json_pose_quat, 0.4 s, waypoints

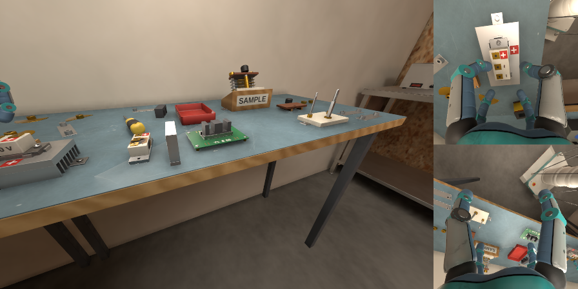R 418 -330 270, 0 0 -100, 0 100 0, 126, tips 0 -73 123, 72 0 123, 0 72 123, -72 0 123. L 357 333 93, 1 0 -100, -51 -86 0, 64, tips 0 39 123, 39 0 123, 0 -38 123, -38 0 123. Base. Head -2 28. Camera 168 -3 157, 88 -3 -47, -3 -100 0
{"right": {"position": [0.418, -0.330, 0.270], "rotation": [0.002, -0.001, -1.000, 0.000], "gripper": 0.126, "thumb": [0.000, -0.073, 0.123], "index": [0.072, 0.000, 0.123], "middle": [0.000, 0.072, 0.123], "ring": [-0.072, 0.000, 0.123]}, "left": {"position": [0.357, 0.333, 0.093], "rotation": [0.000, -0.965, 0.262, -0.006], "gripper": 0.064, "thumb": [0.000, 0.039, 0.123], "index": [0.039, 0.000, 0.123], "middle": [0.000, -0.038, 0.123], "ring": [-0.038, 0.000, 0.123]}, "base": [0.000, 0.000, 0.000], "head": [-0.034, 0.490]}

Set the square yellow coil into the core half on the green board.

{"right": {"position": [0.417, -0.330, 0.271], "rotation": [0.001, 0.000, -1.000, 0.000]}, "left": {"position": [0.303, 0.421, 0.094], "rotation": [0.003, -0.925, 0.381, -0.002], "middle": [0.000, -0.039, 0.123], "ring": [-0.039, 0.000, 0.123]}, "base": [-0.001, 0.000, 0.001], "head": [-0.036, 0.490]}
